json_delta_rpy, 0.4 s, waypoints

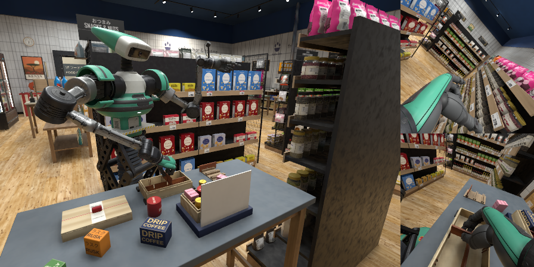R 328 -110 74, -28 22 -93, 51 86 5, 0, tips 15 39 124, 23 54 125, 6 54 125, -10 42 56, -22 41 51. L 474 428 605, 99 1 -13, 2 -100 5, 72, tips 15 12 123, 15 -106 124, 6 -43 74, -10 -40 66, -21 -39 60. Base. Camera 892 -828 518, -45 85 -26, 88 47 1

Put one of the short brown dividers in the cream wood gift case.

{"right": {"position": {"x": -0.7, "y": -0.6, "z": -6.3}, "rotation": {"roll": 0.0, "pitch": -0.1, "yaw": -0.1}, "thumb": {"thumb_x": 1.0, "thumb_y": 13.3, "thumb_z": -4.6}, "index": {"index_x": -1.2, "index_y": -6.7, "index_z": -2.6}, "middle": {"middle_x": 0.0, "middle_y": -6.7, "middle_z": -3.9}, "ring": {"ring_x": -0.3, "ring_y": -0.6, "ring_z": 0.2}, "little": {"little_x": 0.8, "little_y": -0.8, "little_z": 0.4}}, "left": {"position": {"x": -0.1, "y": 0.2, "z": 0.0}, "thumb": {"thumb_x": -0.1, "thumb_y": -0.3, "thumb_z": 0.1}, "index": {"index_x": 0.2, "index_y": -0.1, "index_z": 0.4}, "middle": {"middle_x": 0.0, "middle_y": 0.0, "middle_z": -0.1}, "ring": {"ring_x": -0.1, "ring_y": -0.2, "ring_z": -0.2}, "little": {"little_x": 0.3, "little_y": 0.1, "little_z": 0.0}}}
